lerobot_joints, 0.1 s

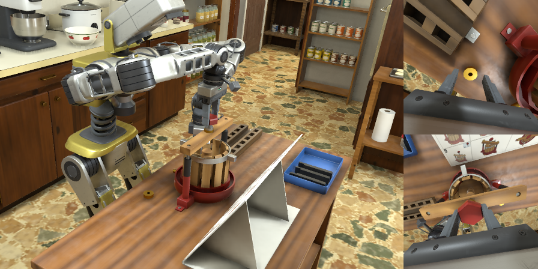R joints 113 18 -94 95 -68 91 -101, 400 -18 262, 0 0 -100, -3 -100 0, 48. L joints 102 40 -127 134 -104 63 117, 287 146 36, 0 0 -100, 39 -92 0, 56. Torso joints 389. Base. Camera 891 -1066 764, -40 81 -44, 88 47 7
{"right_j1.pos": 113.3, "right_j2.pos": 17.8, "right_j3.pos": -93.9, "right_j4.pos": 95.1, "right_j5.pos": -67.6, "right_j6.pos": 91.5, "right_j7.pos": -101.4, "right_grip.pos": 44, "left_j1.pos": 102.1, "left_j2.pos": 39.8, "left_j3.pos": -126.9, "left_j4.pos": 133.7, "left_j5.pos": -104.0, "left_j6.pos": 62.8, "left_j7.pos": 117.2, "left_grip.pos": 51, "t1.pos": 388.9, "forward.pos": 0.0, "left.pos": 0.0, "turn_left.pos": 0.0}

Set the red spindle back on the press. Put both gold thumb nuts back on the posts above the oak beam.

{"right_j1.pos": 112.9, "right_j2.pos": 17.8, "right_j3.pos": -94.1, "right_j4.pos": 95.4, "right_j5.pos": -68.0, "right_j6.pos": 91.2, "right_j7.pos": -101.2, "right_grip.pos": 34, "left_j1.pos": 102.1, "left_j2.pos": 39.8, "left_j3.pos": -126.9, "left_j4.pos": 133.8, "left_j5.pos": -104.0, "left_j6.pos": 62.8, "left_j7.pos": 117.2, "left_grip.pos": 51, "t1.pos": 389.1, "forward.pos": 0.0, "left.pos": 0.1, "turn_left.pos": 0.0}
